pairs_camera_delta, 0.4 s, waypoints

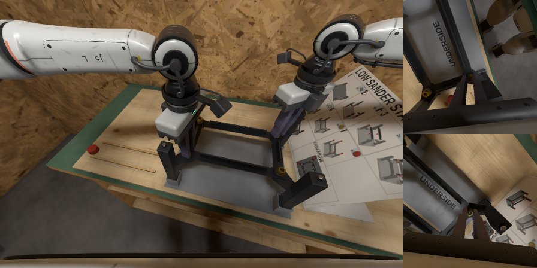R 244 -8 462, 0 64 77, 93 -28 24, 16. L -38 45 418, 0 64 77, -42 69 -58, 16. Base. Head 0 50. Camera 504, 0 -64 -77

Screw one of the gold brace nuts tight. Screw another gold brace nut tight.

R: position x=+1 y=+0 z=+1 rotation rx=-0.4 ry=+34.2 rz=+40.6 grip=-6 | L: position x=+0 y=+0 z=+1 rotation rx=-0.3 ry=+34.4 rz=+41.0 grip=-6 | base forward=+0 left=+0 turn_left=+0.0 | head pan=+0.2 tilt=-0.1
